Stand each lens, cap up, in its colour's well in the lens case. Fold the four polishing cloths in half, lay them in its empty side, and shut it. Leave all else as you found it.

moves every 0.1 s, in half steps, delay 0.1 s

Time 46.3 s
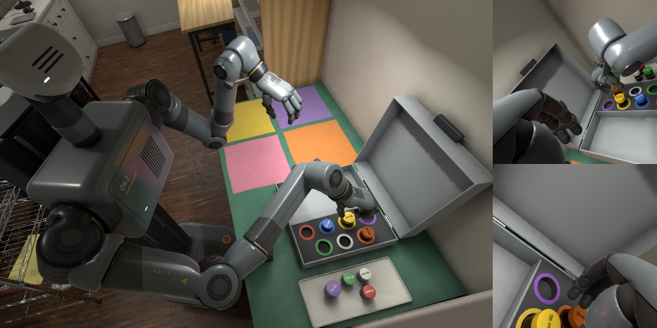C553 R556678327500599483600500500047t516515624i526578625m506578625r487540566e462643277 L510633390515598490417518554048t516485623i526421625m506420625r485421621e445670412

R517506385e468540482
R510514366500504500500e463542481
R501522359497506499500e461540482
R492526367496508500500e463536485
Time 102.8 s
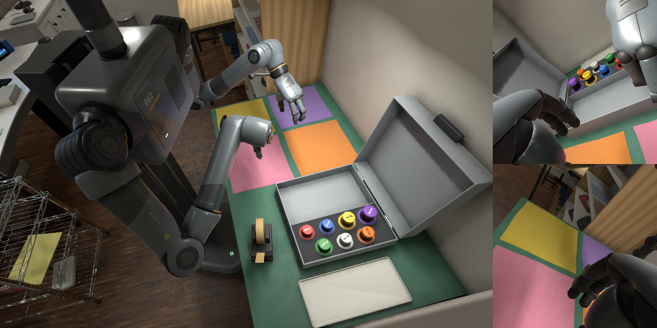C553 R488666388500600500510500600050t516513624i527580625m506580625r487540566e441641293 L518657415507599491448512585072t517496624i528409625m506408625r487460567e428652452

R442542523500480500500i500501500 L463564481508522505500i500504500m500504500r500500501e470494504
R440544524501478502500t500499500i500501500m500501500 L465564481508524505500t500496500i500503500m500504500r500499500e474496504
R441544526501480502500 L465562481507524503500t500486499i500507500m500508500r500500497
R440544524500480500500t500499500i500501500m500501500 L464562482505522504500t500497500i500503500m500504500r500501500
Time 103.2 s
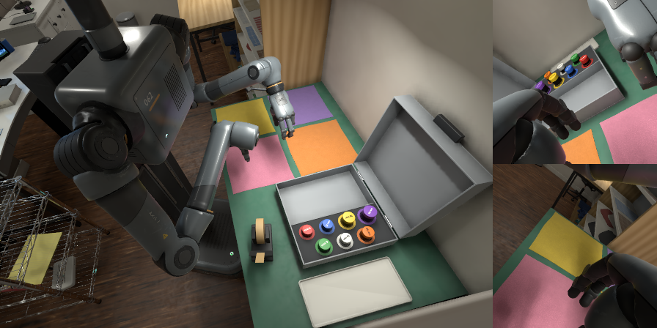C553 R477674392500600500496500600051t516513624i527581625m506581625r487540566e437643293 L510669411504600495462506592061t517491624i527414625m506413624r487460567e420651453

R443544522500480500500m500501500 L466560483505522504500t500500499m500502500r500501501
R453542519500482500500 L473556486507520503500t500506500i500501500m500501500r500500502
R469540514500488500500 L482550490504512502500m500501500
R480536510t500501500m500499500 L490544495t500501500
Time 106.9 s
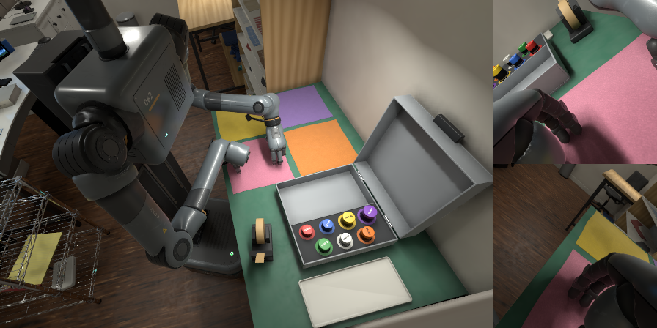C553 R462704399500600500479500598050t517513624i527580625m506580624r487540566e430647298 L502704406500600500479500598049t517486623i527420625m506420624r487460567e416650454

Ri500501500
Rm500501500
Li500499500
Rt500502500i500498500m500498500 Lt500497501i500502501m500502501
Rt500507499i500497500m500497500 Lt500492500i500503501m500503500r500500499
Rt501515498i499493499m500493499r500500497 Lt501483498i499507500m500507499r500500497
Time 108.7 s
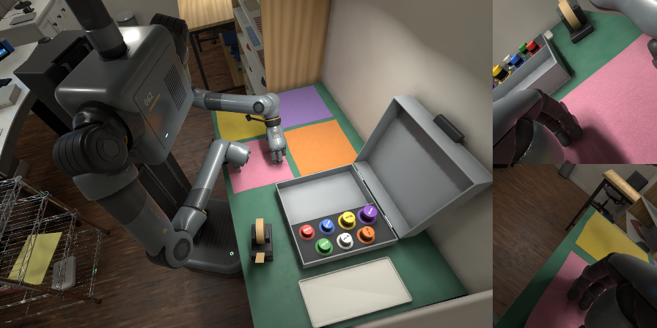C553 R463704400500600500479500598044t517516624i526577625m506575624r487541566e430647298 L502704406500600499479501598043t517483624i526424625m506425624r487460567e416650454

Rt500502500i500499500
Rt500502500 L500502500
R499504498i500498499 Lt501492499i500504500m500503500r500500499
L500504500t501483497i499508499m500508498r500500497
Lt502476494i499512498m500512497
Rt501501500 Lt502480495i499513498m500511497r500500497
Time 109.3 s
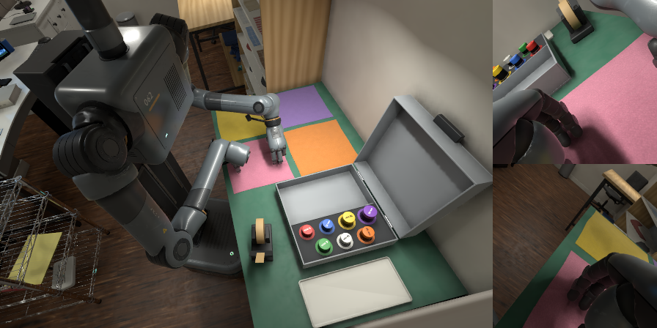C553 R463704400500600500479500598042t516518624i526575624m506576624r487541566e430647298 L502704406500600499479501598033t517476623i526425625m506427624r487460566e416650454

Rt501501500 Lt501486496i499511498m500508498r500500497
Rm500499500 L499502503t498513505i500497502m500496503r500500502
Lt498511505i500500501m500499503r500500504
Lt498509505m500500503
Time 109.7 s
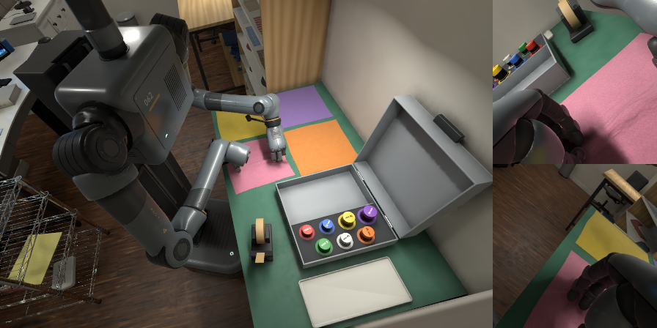C553 R463704400500600500479500598041t516518624i526575624m506576624r487541566e430647298 L502704406500600499479501598005t518458619i525436623m506438622r487460563e416650454

Rt501502500 Lt500499501i500502501
Lt500497501i500502501m500504501
Lt500495500i500503500m500505500
Lt500495500i500505500m500506500
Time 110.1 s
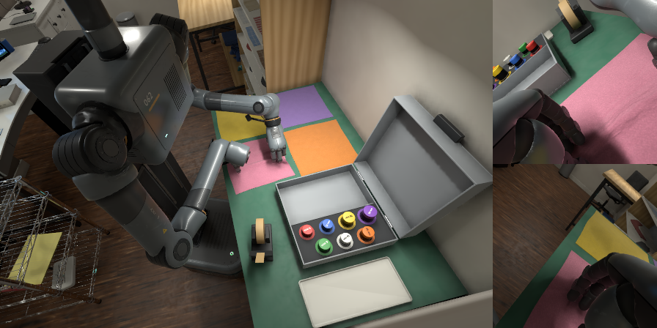C553 R463704399501600500479500598041t516518624i526575624m506575624r487541566e430647298 L502704406500600499479501598014t517467624i525436625m506436625r487460567e416650454

Rt502502500 Lt500495500i499505500m500501499
Lt500495500i500505500
Rm500500501 Lt500494499i499506499
Lt500494499i500502499
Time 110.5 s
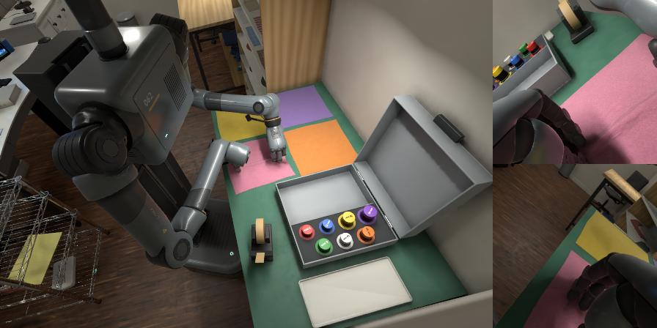C553 R463704399501600500479500598040t516518624i526575624m506575624r487541566e431647298 L502704406501600499479501598007t517463624i525439625m506439625r487460567e416650454

Lt500494499
R500504500 Lt500494500
hold
Lt501493497i499507498m500504499r500500499
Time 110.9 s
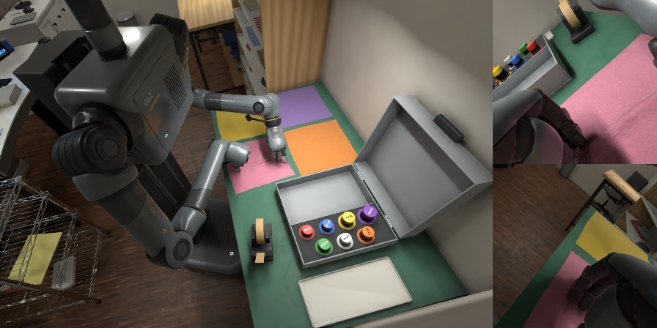C553 R463704400501600500479500598040t517519624i526575624m506575625r487541566e430647298 L502704406500600499479501598001t517456624i525439625m506438624r487460567e416650454

Lt502484493i499512497m500509497r500500497
Lt503479489i499515495m500512495
Lt503483491m500509496r500500497
Rm500501500 Lr500500497
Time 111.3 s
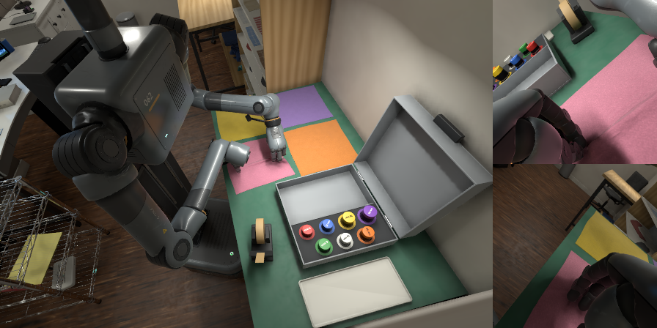C553 R463704400501600500479500598040t517519624i526575624m506575625r487541566e431647298 L502704406500600499479501598000t517449621i525441625m506443623r487460565e416650454

Rt501501499 Lt503486493r500500497
Lr500500497
Lr500500497
hold
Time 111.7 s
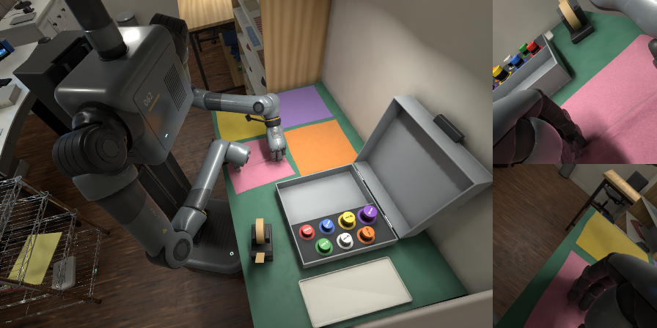C553 R463704399500600500479500598040t517519623i526575624m506575625r487541566e431647298 L502704406500600499479501598000t517448620i525441625m506444623r487460562e416650454

Rm500501500 Lr500499497
Rt500500501
hold
Rt499499501 Lr500499499
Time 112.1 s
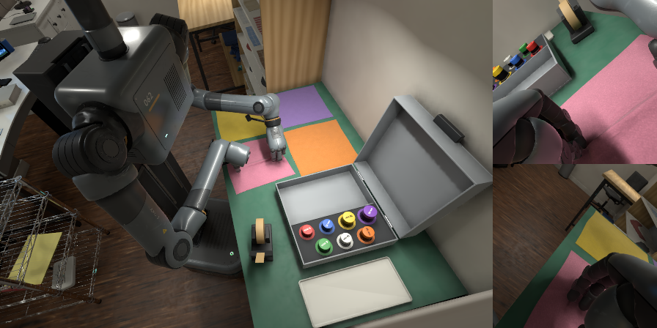C553 R463704400500600501479500598039t518519623i526575624m506575624r487541566e430647298 L502704406500600499479501598000t516447620i525441625m506444623r487459558e416650454

hold
Lr500499499
hold
hold
Rt499498500
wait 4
Rt499498500
Rm500499500
hold
Rt499497500
hold
hold
Rm500500501 Li499513495
hold
hold
Rt499498501
Rt499499501
Rm500501500
hold
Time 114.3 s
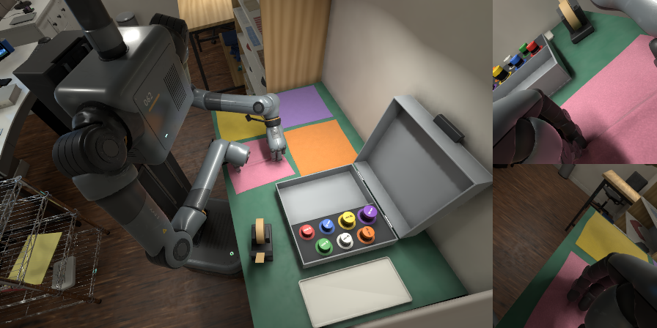C553 R462704400500600501479500598041t516517624i526575624m506575625r487541566e430647298 L502704406500600499479501598000t516447620i525441625m506444623r486458556e416650454

Rt500499500
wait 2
Lt503489495i499512496m500505498
Rt500500499 Lt501504500i500502498m500497500r500501503
Lt501522503i501489500m500486502r500503507
Lt499534503i501486500m500483502r500503508
Lt500531503i501484500m500483501r500502507
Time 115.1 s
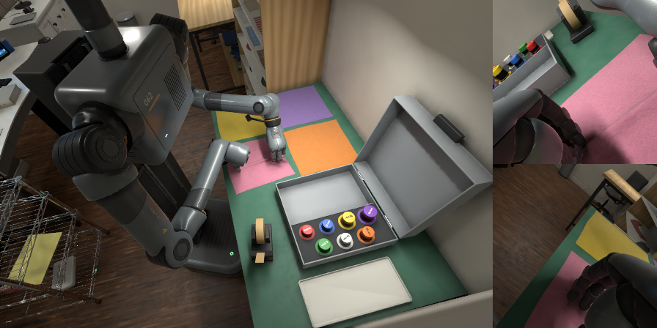C553 R462704400500600500479500598041t516518623i526575624m506575624r487541566e430647298 L502704406500600499479501598003t517457622i525438624m506437624r487460561e416650454

Lt500521501i502481501m500488501r500499505
Lt500515500i501485500m500491500
Lt500514500i501488500m500493501r500499501
Rt501501500 Lt500507500m500494501
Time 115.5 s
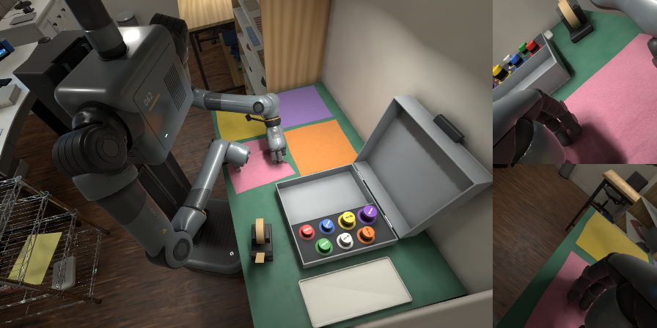C553 R462704400500600500479500598041t516518623i526575624m506575624r487541566e430647298 L502704406500600500479500598041t517481623i526422624m506425624r487460567e416650454

Rt501502501 Lt500505500m500495501
Lt500501500i500495500
Lt500490499i500503500m500501500r500500499
Lt501481498i499509500m500506499r500500497
Lt502472495i499515499m500511498
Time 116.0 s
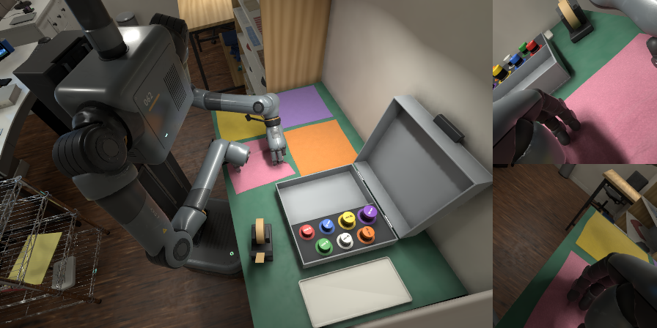C553 R463704400500600500479500598041t517518624i526575624m506575625r487541566e431647298 L502704406500600499479501598052t517487623i527414624m506423624r487460567e415650454

Lt502475494i499515499m500511498r500500497
Lt499512502i500504501m500495502r500500502
hold
Lm500490502
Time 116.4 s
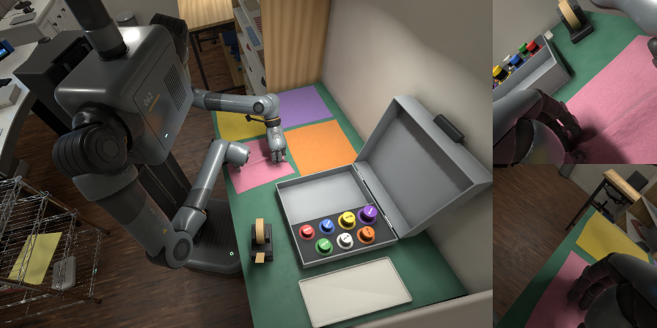C553 R463704399500600500479500598040t517519624i526575624m506575625r487541566e431647298 L502704406500600499479501598016t518462619i526425624m506433622r487460564e416650454

Li500498500
Li500498500m500496500
hold
Lt500502500i500498500m500497501
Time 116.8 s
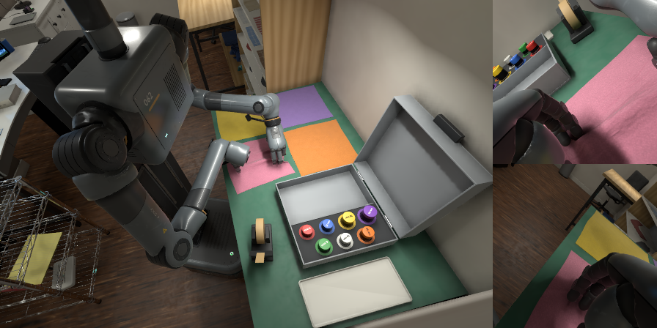C553 R463704400500600500479500598040t517518624i526575624m506575625r487541566e431647298 L502704406500600499479501598042t517482624i526424625m506424624r487460566e416650454

Rt501502499 L500498500i500497500m500497501
L500494500500500500500t500503500m500496501
L500490500t500502500
L500486500498500501500t500502500i500499500
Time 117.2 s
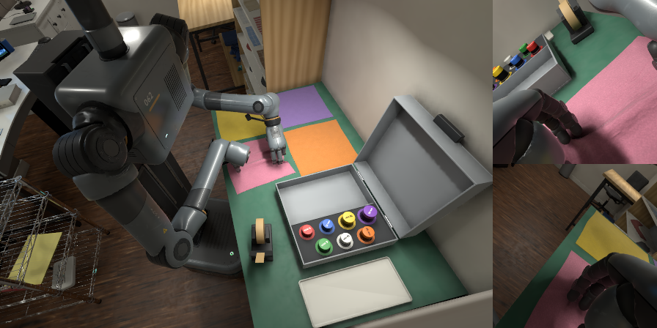C553 R463704400500600500479500598040t517519623i526575624m506575624r487541566e431647298 L502703406500600499479501598047t517484624i526421625m506421625r487460566e415650455

L501488497496500500500t500503500i500498500m500499500
L504490495495500499500
L504494495t500505500i500495500m500496500
L503494493497500499500
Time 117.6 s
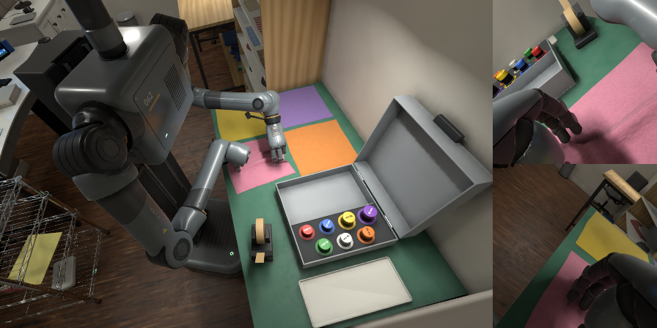C553 R463704400500600500479500598040t517519623i526575624m506575624r487541566e430647298 L502700406501600496479504598051t516487624i527420625m506419625r487460566e415650455

L501496495497500499500
Li500499500
Rt500500501
hold
Lt500502500i500498500m500498500
L499502503t500503500i500497500m500497500
L499504505t500502500i500498500m500498500
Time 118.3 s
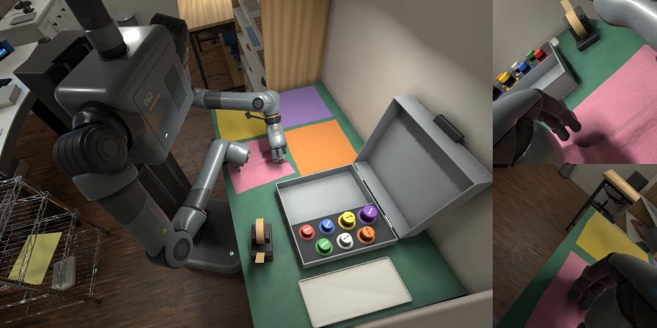C553 R463704400500600500479500598039t517519624i526575624m506575625r487541566e430647298 L502700405501600495479505598059t516491624i527416625m506416625r487460566e415650455

L500504507503500501500t501505500i500496500m500495500
L500506507m500496500
Rt499499499 L500512504
L499516503t500501500
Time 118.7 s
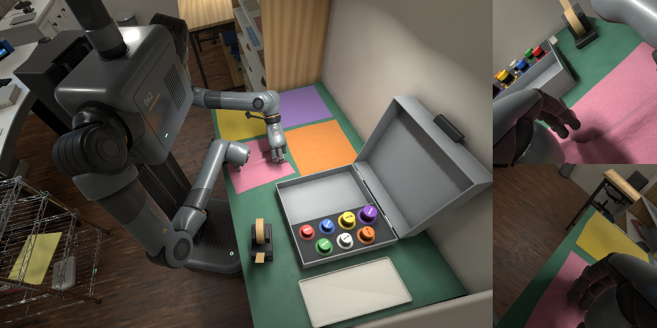C553 R463704400500600500479500598039t517519624i526575624m506575625r487541566e430647298 L502701406501600496479504598068t517495624i527412625m506411625r487460566e415650455

L500514500i500499500
L500512500
L500508500
Lt500502500i500498500m500498500
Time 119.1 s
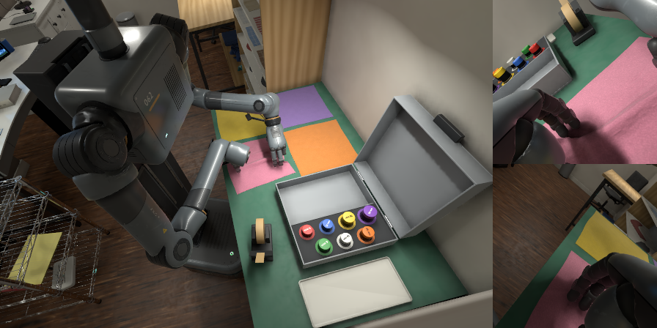C553 R462704400500600500479500598040t517519623i526575624m506575624r487541566e430647298 L502704406501600496479504598070t517496624i527410625m506410625r487460566e415650455

L499504498
L501504497t500503500i500498500
L502504496t500505500i500497500m500497500
Rt500499501 L501504497i500498500m500498500
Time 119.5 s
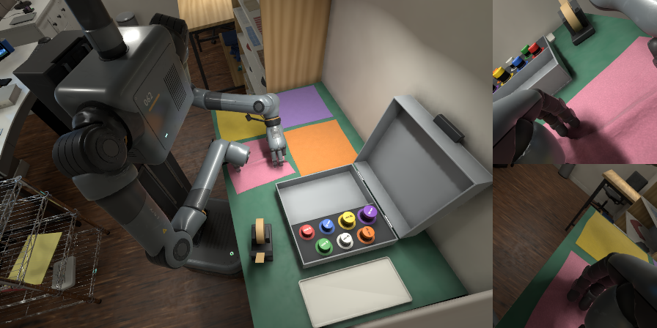C553 R462704400500600501479500598040t517519623i526575624m506575624r487541566e430647298 L502704406501600497479503598073t517498623i528409625m506408625r487460566e416650455

L501504497t500506500i500496500m500496500
L501504497
L501504497t500507500i500496500m500496500
L502504499t500507499
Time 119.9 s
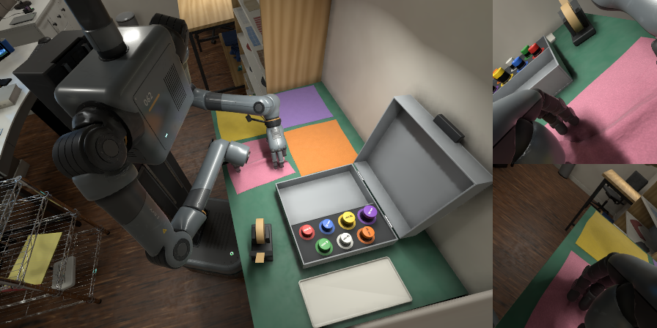C553 R462704400500600500479500598040t517519624i526575624m506575625r487541566e430647298 L502704405501600497479503598081t517502624i528405625m506405625r487460566e416650454

L502504499t500509498i500497500m500496500
Rt500498500 L502506499t500509498i500497500m500496500
L502504496t500508498i500496500m500496500
Lt500506498
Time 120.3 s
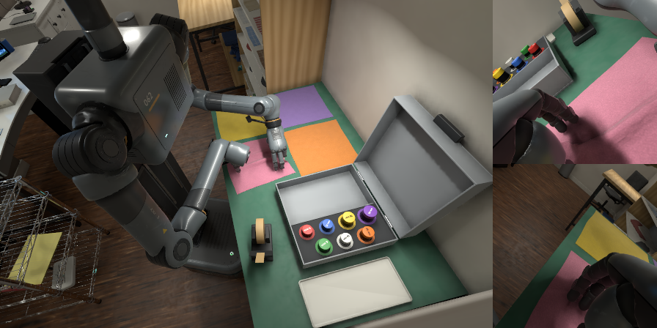C553 R462704400500600500479500598040t517519624i526575624m506575625r487541566e430647298 L503704404501600497479503598091t517508623i528401625m506401625r487460566e416650454

hold
Li500501500m500499499
Lt500490503i500505501m500505500r500500499
Lt500484504i499508501m500508500r500500497
